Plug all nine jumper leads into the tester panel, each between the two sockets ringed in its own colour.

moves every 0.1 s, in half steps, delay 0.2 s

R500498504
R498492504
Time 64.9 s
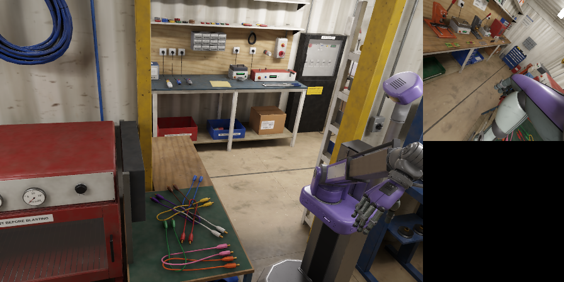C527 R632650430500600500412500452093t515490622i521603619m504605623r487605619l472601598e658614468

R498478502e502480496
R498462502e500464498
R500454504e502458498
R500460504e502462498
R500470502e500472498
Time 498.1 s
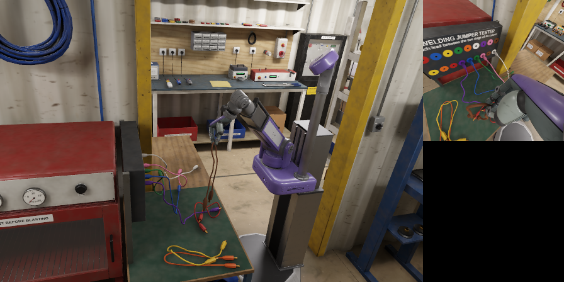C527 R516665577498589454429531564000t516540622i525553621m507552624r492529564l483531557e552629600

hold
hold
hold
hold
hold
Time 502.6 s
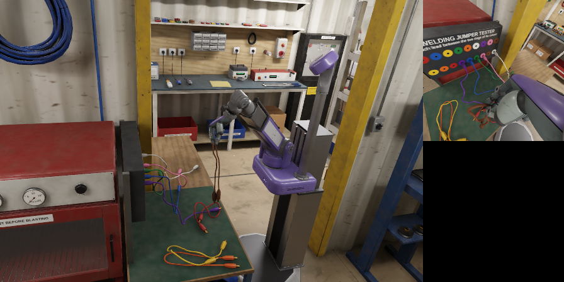C527 R516665577498589454429531564000t516539622i525553621m507552624r492529564l483531557e552629600

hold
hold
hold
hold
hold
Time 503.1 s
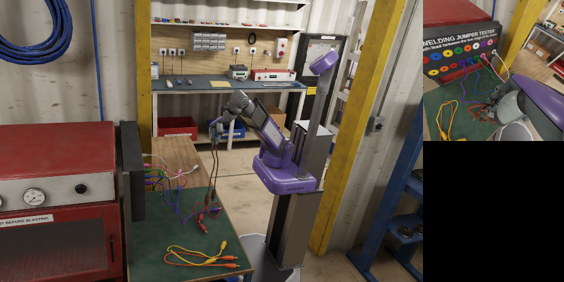C527 R516665577498589454429531564000t516539622i525553621m507552624r492529564l483531557e552629600

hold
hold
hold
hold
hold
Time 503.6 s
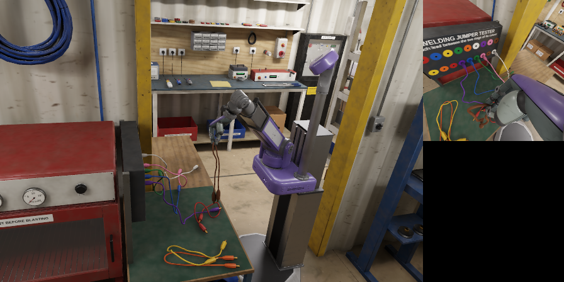C527 R516665577498589454429531564000t516539622i525553621m507552624r492529564l483531557e552629600

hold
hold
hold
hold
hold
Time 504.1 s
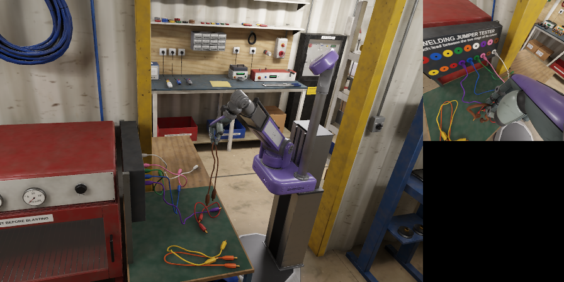C527 R516665577498589454429531564000t516539622i525553621m507552624r492529564l483531557e552629600

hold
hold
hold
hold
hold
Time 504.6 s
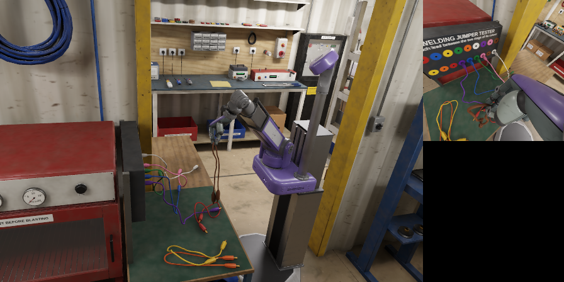C527 R516665577498589454429531564000t516539622i525553621m507552624r492529564l483531557e552629600

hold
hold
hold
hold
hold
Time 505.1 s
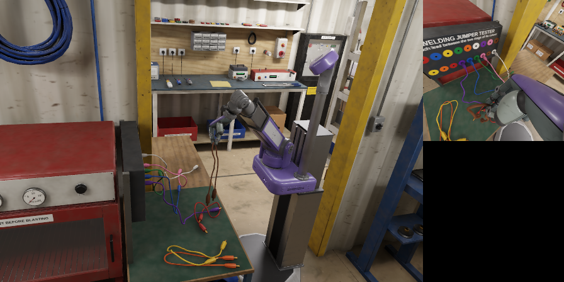C527 R516665577498589454429531564000t516539622i525553621m507552624r492529564l483531557e552629600

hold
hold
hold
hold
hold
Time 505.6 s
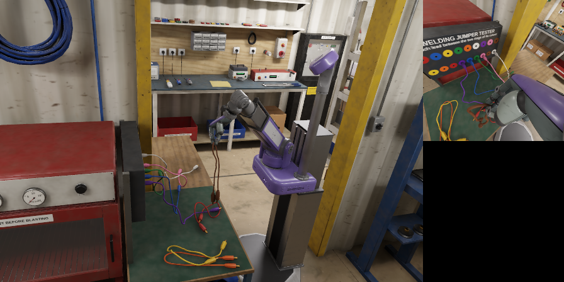C527 R516665577498589454429531564000t516539622i525553621m507552624r492529564l483531557e552629600

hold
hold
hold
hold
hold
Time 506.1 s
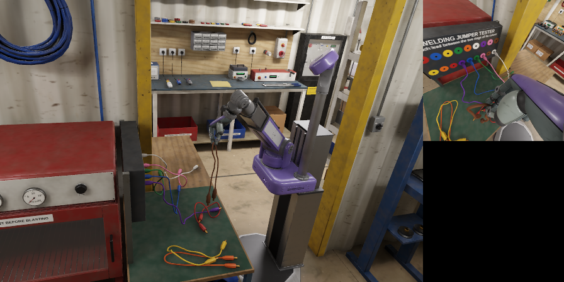C527 R516665577498589454429531564000t516539622i525553621m507552624r492529564l483531557e552629600

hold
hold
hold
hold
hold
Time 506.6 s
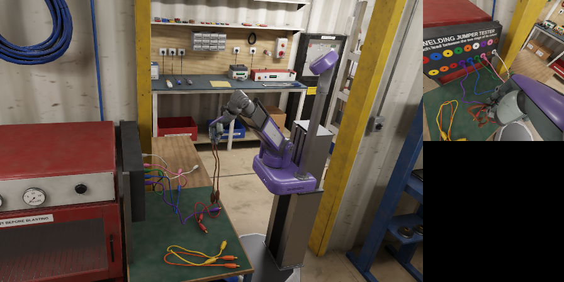C527 R516665577498589454429531564000t516539622i525553621m507552624r492529564l483531557e552629600

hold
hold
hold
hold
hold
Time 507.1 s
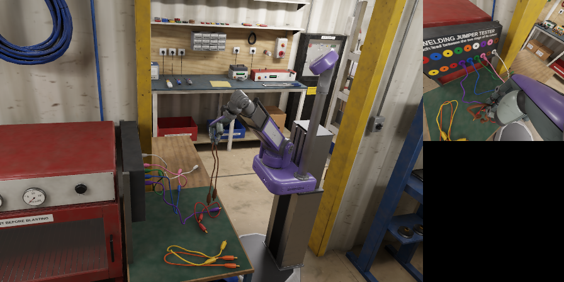C527 R516665577498589454429531564000t516539622i525553621m507552624r492529564l483531557e552629600

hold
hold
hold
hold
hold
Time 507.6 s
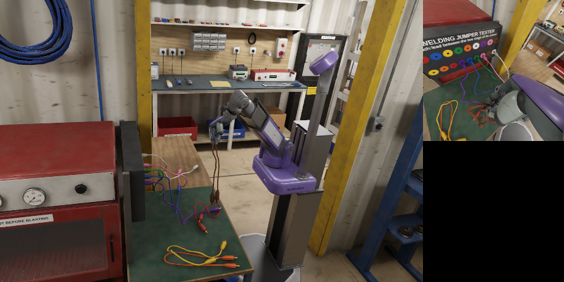C527 R516665577498589454429531564000t516539622i525553621m507552624r492529564l483531557e552629600

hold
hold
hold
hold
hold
